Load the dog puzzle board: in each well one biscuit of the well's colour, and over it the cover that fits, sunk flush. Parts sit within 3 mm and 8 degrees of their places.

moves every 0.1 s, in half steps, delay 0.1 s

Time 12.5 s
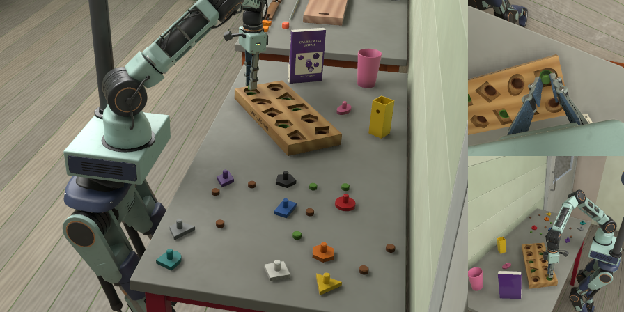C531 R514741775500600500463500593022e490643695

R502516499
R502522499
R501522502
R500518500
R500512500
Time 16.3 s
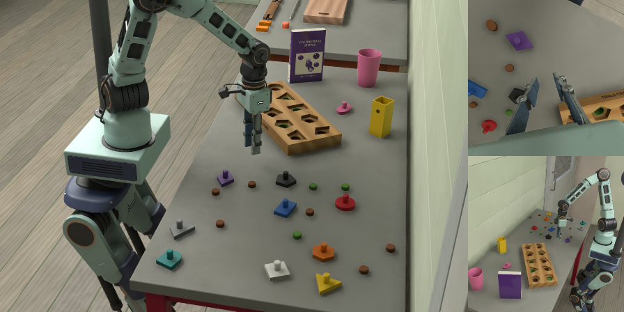C531 R512740666501600501462499593038e449617634

R499504405e476510465
R498510434
R500514461
R500510484
hold
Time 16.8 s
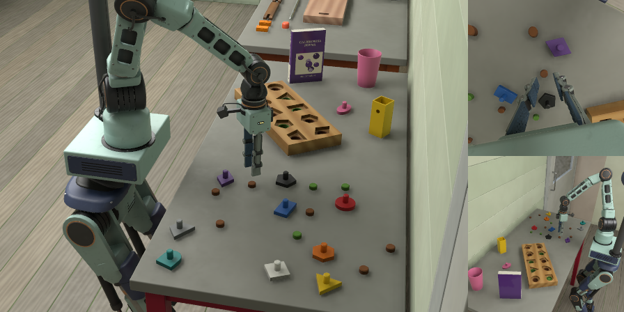C531 R511742644500600501462499593038e443619625

hold
hold
R501512502
R500526500
R502536499498500501500
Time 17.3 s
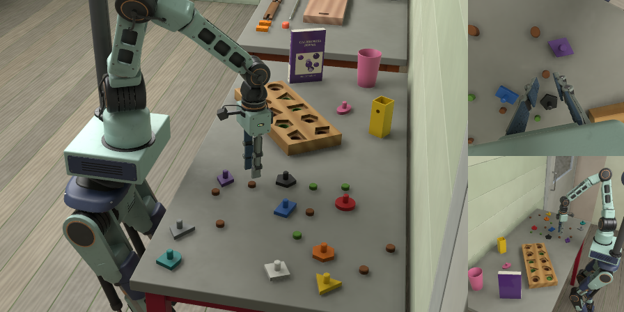C531 R511744644500600500462500593038e444619625

R502536499
R501528502
R498518501
R500510500
hold
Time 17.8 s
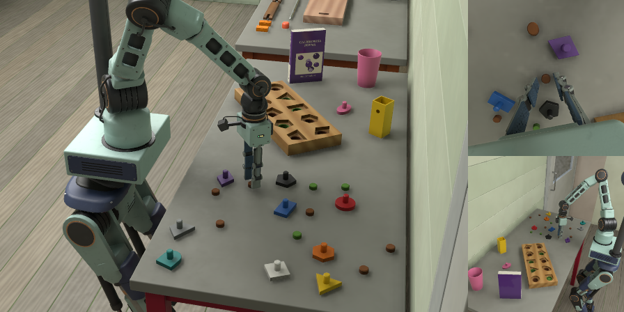C531 R511752644500600499462501593038e450622623

R500502500
R500500500500500500482
R500500500
hold
hold
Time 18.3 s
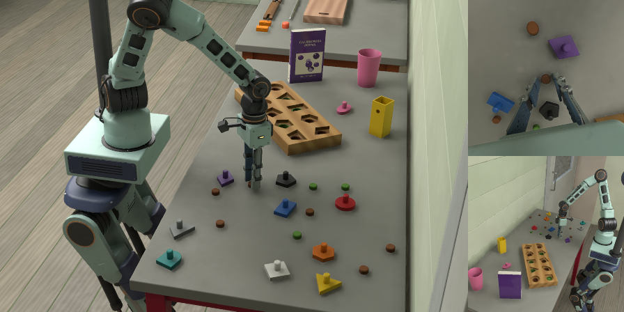C531 R511752644500600499462501593029e451623623

hold
hold
R500484500
R501464502
R503440518e467480522
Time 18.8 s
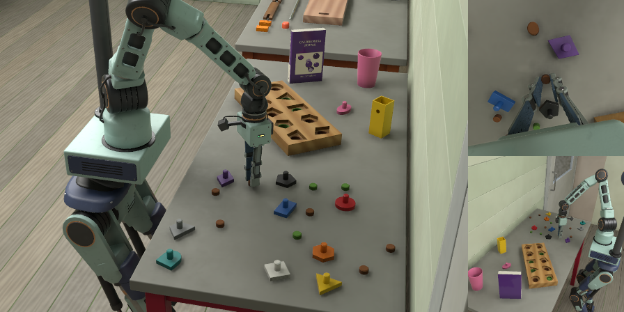C531 R511750644500600499462501593021e450622624

R505428542e469476531
R512446575500498500500
R519474607500496500500
R521494623
R520498625502496501500e562510529
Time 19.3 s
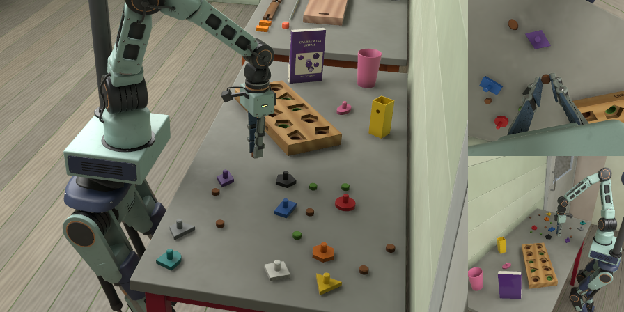C531 R515737663501600499461501592021e447617633

R520500625502496499500e566516528
R520500619502496499500
R520500625502496499500
R522500625502494499500
R521500621e570528549
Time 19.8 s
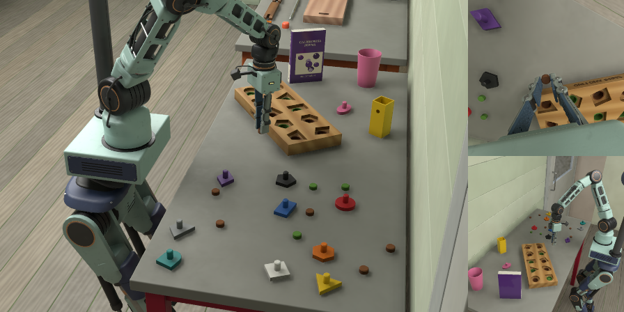C531 R520737697500600499457501590021e465621643

R521500621502496499500e568532552
R521500623502494499500e565536563
R519500623501494498500e556538570
R519500623501496498500e552540575
R519500623502496499500e547544580
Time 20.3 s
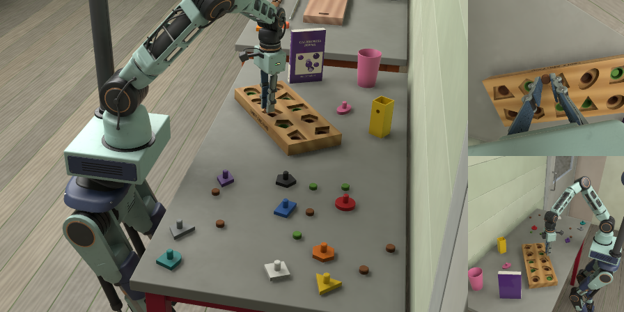C531 R526738730500600499453501588021e484630660

R521500621502496499500e540546584
R519500623501496498500e533552590
R520500625501496498500e527556596
R521500623502496499500e519560599
R521502614502496499500e508560597
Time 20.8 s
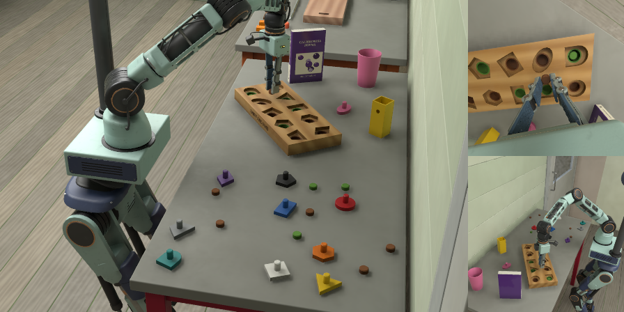C531 R532738764500600499450501587021e495644685

R516504597501496498500e499558587
R511510570
R509516539
R506512515
hold
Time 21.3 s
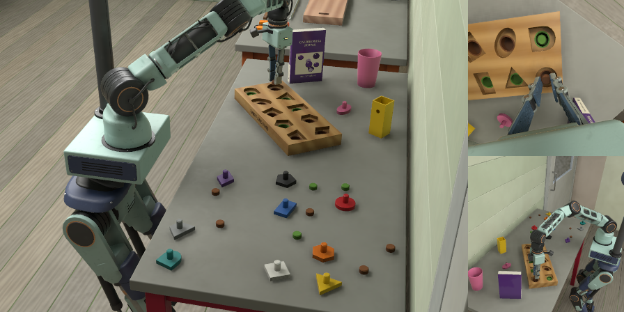C531 R535740783500600499449501586021e495659706

hold
hold
hold
R501508502
R502518501502500499500
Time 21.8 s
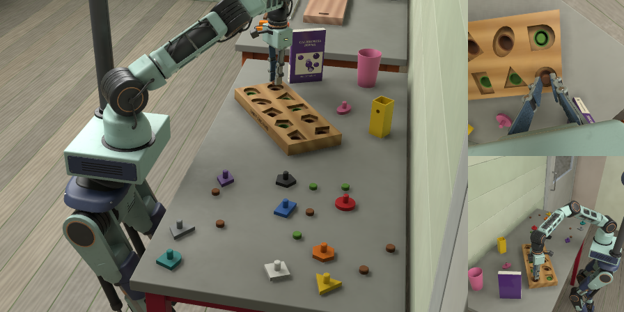C531 R535741784500600500449501586021e495659706

R502524499
R501522498
R500518500
R501514502
R500510500
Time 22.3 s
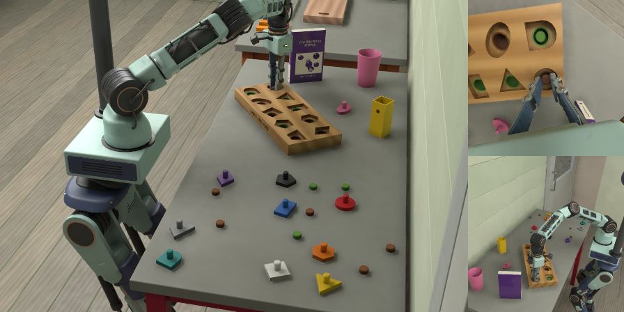C531 R535746784501600500449500586021e496660706

R500506500
hold
hold
hold
R500500500500500500505
hold
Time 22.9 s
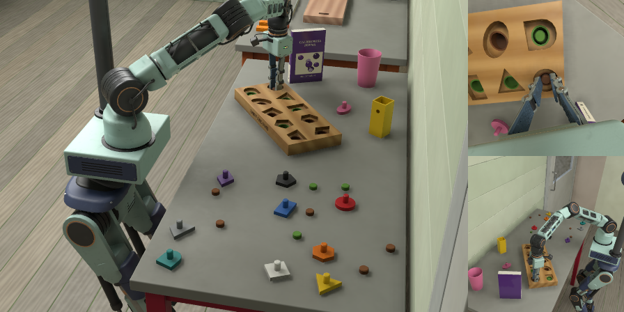C531 R536747784501600500449500586021e497661706

hold
hold
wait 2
R501484498
R501468489
R505462459
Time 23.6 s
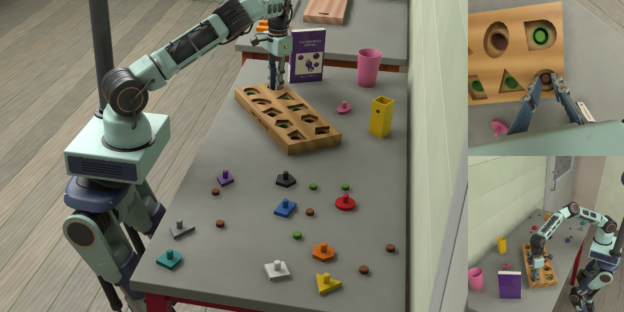C531 R535746783500600500449500586026e496661706

R510470425500500500512
R516482398e511454410
R514494386
R515500382
R515500380499500502500
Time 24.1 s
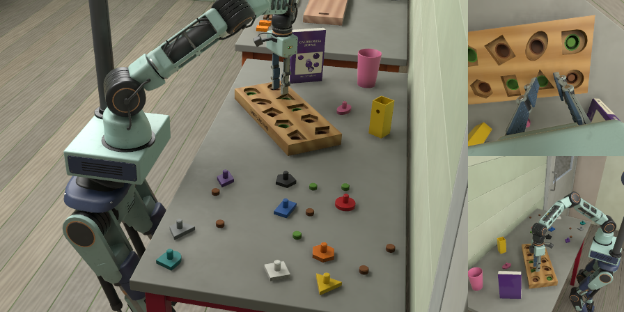C531 R538740762501600501449500586039e497649687

R514502378e490470411
R515502382e487474416
R517500379e482476420
R517498379e477478423
R516500384e477482430
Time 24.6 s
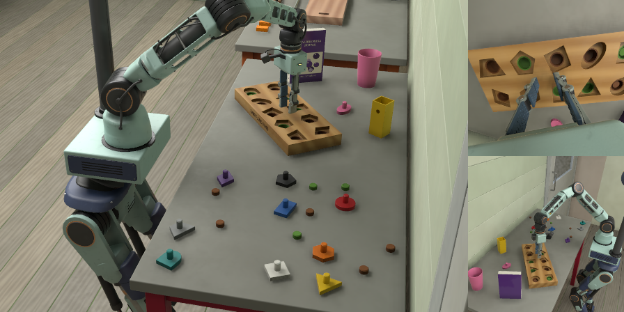C531 R542740729501600501449500586038e493639662

R515502382e475486430
R515500382e472488435
R515500382e470492438
R517500379e471494440
R517500379e472498443
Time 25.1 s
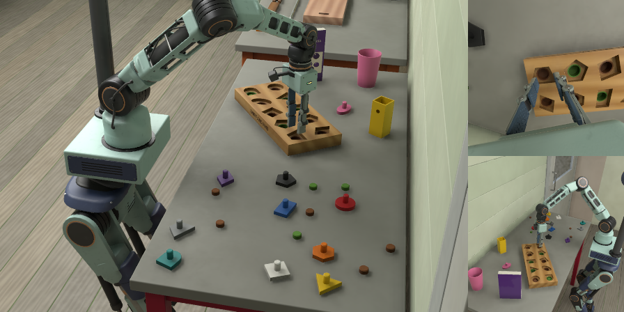C531 R546740697500600501448499586038e485635643

R515502382e474502445
R517502379e475504447
R517500381e477506453
R515500382e477510454
R512502393e483514459
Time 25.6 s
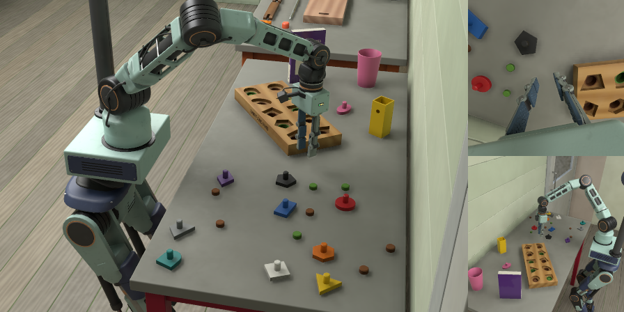C531 R551740663500600501448499586038e478636627

R511506406e488514464
R511512433e496512476
R506516463e501510487
R502510485e501506496
Re500502500
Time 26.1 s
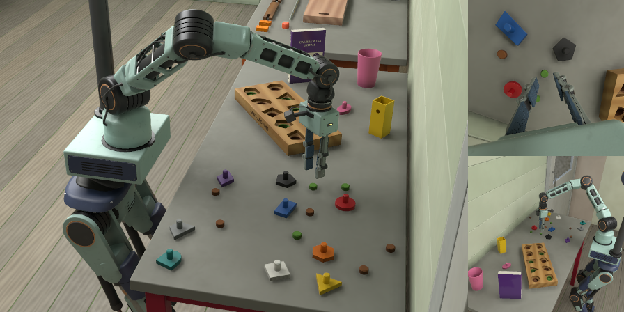C531 R553743641500600501448499586038e475640619

hold
hold
hold
hold
R501512502
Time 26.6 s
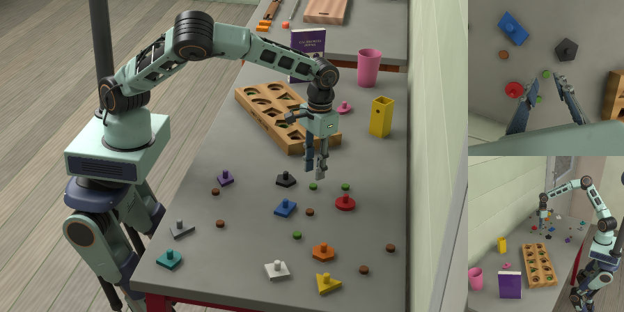C531 R553743641500600500449500586038e475640619

R501526502
R501536502
R500538500498500499500
R502530499
R500518500500500500500
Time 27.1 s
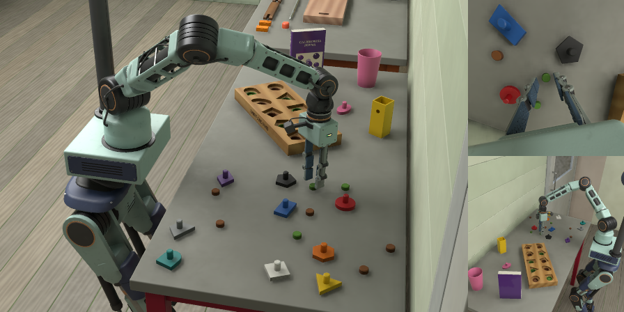C531 R553751641500600499449501586038e477642618

R500510500
R500506500
hold
hold
R500500500500500500481
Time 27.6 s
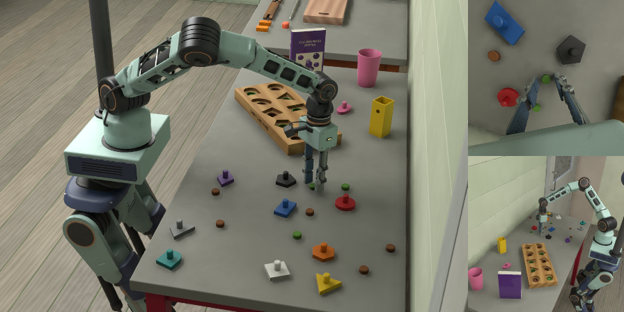C531 R553753641500600499448501586039e478643618

hold
hold
hold
hold
hold
R500484500
